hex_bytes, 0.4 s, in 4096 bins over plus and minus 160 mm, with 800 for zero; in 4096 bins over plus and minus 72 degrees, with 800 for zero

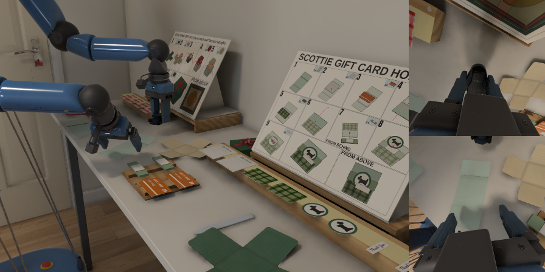R -246 409 1031, 11 78 62, 98 1 -18, 94. L -152 389 1231, 0 100 0, 72 0 -70, 42. Base. Camera 452, 0 35 94, 100 1 0

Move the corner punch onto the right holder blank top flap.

7F369D85170974A94D000800800800800800800A1D800800800
